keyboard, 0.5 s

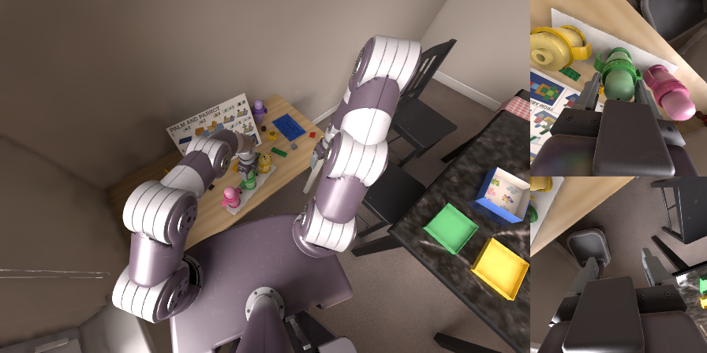R 240 688 429, 0 100 0, 95 0 32, 80. L -78 795 437, -2 100 0, -45 -1 -89, 61. Base. Camera 936, 0 89 46, 100 0 0

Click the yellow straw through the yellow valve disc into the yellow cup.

L> r26
